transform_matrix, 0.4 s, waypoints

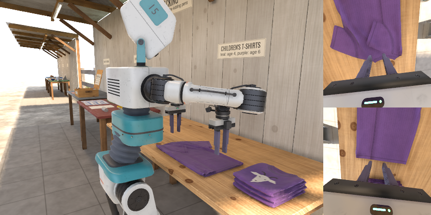R 389 -215 107, 0 0 -100, 100 0 0, 40. L 400 202 106, 0 -1 -100, -100 -1 0, 40. Base. Camera -371 -959 506, 49 85 -18, 87 -50 0
right matrix: -0.003 1.000 -0.001 0.389 1.000 0.003 0.001 -0.215 0.001 -0.001 -1.000 0.107; gripper: 0.040
left matrix: 0.007 -1.000 0.003 0.400 -1.000 -0.007 -0.006 0.202 0.006 -0.003 -1.000 0.106; gripper: 0.040
base: 0.000 0.000 0.000

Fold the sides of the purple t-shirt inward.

right matrix: -0.003 1.000 0.002 0.497 1.000 0.003 0.001 -0.213 0.001 0.002 -1.000 0.089
left matrix: -0.002 -1.000 0.003 0.555 -1.000 0.002 -0.006 0.159 0.006 -0.003 -1.000 0.097
